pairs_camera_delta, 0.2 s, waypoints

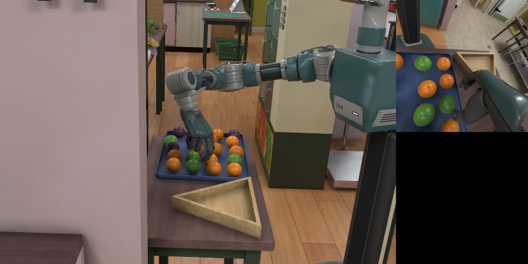R -2 59 1374, -17 84 51, 68 47 -56, 54, tips 15 13 124, 24 81 125, 6 84 125, -10 40 66, -21 39 59. Camera 1419, 3 -93 -37

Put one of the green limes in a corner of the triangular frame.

position x=-2 y=+5 z=+9 rotation rx=-0.1 ry=+0.0 rz=+0.3 grip=-1 thumb thumb_x=+0 thumb_y=-3 thumb_z=+0 index index_x=+0 index_y=+1 index_z=+0 middle middle_x=+0 middle_y=-1 middle_z=+0 ring ring_x=+0 ring_y=+0 ring_z=+1 little little_x=+0 little_y=+0 little_z=+1
